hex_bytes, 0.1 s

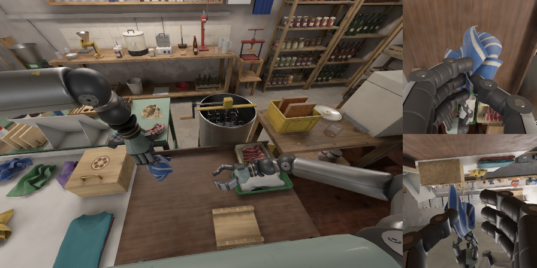R 72 595 279, -95 29 -11, 11 0 -99, 27, tips 0 -23 145, 23 21 146, 0 22 147, -23 21 147. L -190 441 288, 15 99 1, -7 0 100, 0, tips 0 8 144, 23 -5 145, 0 -10 147, -23 -6 146. Base. Camera 777, 0 73 69, 100 0 0

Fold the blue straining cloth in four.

800800800800800800C998008008008008008008008008008008008007BC7B47CC7FB7D27E9FFF800800800800800800800800800800800800800800800
